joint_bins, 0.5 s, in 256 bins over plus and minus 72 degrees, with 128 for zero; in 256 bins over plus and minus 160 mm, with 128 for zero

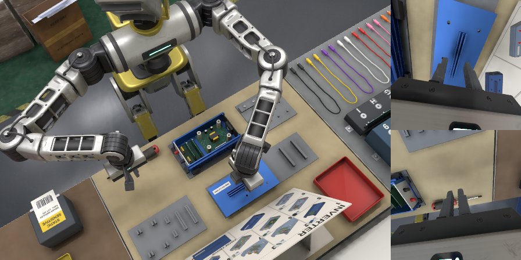R joints 91 64 -83 121 -86 96 -125, 368 -250 120, 0 0 -100, 5 -100 0, 11. L joints 92 10 -99 61 -83 84 -36, 543 44 61, 0 0 -100, 100 5 0, 36. Torso joints 337. Base. Camera 835 -209 1155, -43 17 -89, 48 87 -7

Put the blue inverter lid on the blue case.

128 128 128 128 128 128 128 25 124 128 127 127 126 124 127 83 128 128 128 128
